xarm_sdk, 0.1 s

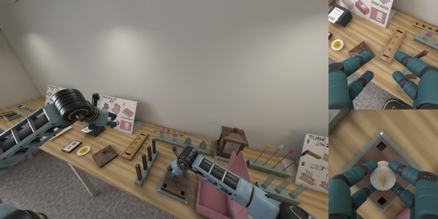R 493 96 922, 24 23 -94, 70 -71 0, 15, tips 19 -16 130, 19 16 130, -19 16 130, -19 -16 130. L 421 425 1214, 57 31 -76, 47 -88 0, 32, tips 19 24 131, 19 -24 131, -19 -24 131, -19 24 131. Base. Head 21 30. Camera 138 35 1522, 81 30 -51, 35 -94 0
right.set_servo_cartesian([492.9, 95.9, 921.8, 179.8, -19.7, 44.8])
right.set_gripper_position(114)
right.move_thumb(18.8, -15.7, 129.7)
right.move_index(18.6, 15.6, 130.2)
right.move_middle(-18.6, 16.2, 130.2)
right.move_ring(-18.6, -16.2, 130.1)
left.set_servo_cartesian([420.9, 424.9, 1214.1, -179.7, -40.4, 27.8])
left.set_gripper_position(241)
left.move_thumb(18.6, 24.0, 131.0)
left.move_index(18.6, -23.9, 130.7)
left.move_middle(-18.6, -23.9, 130.7)
left.move_ring(-18.6, 23.9, 130.7)
base.move(0.0, 0.0, 0.0)
head.move(20.7, 30.2)

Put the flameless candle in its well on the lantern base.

right.set_servo_cartesian([481.8, 87.2, 895.1, 179.9, -19.7, 44.8])
right.set_gripper_position(3)
right.move_thumb(18.6, -9.0, 126.8)
right.move_index(20.6, 4.6, 126.2)
right.move_middle(-16.6, 3.2, 125.2)
right.move_ring(-16.6, -3.2, 125.1)
left.set_servo_cartesian([420.9, 424.8, 1214.1, -179.7, -40.4, 27.8])
left.move_thumb(18.6, 24.1, 131.5)
left.move_index(18.6, -23.8, 130.6)
left.move_middle(-18.6, -23.8, 130.6)
left.move_ring(-18.6, 23.8, 130.6)
